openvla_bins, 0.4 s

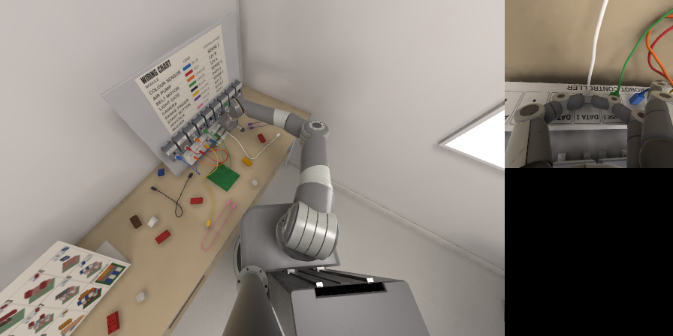R -187 -241 1082, -44 25 86, -49 74 -47, 9, tips 0 -19 158, 30 113 167, 0 13 160, -30 126 155. Base. Head -4 62. Camera 924, 0 -47 -88

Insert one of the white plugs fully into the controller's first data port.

128 128 128 133 130 127 0 128 128 128 128 128 128 128 128 128 128 128 128 128 128 128 128 128
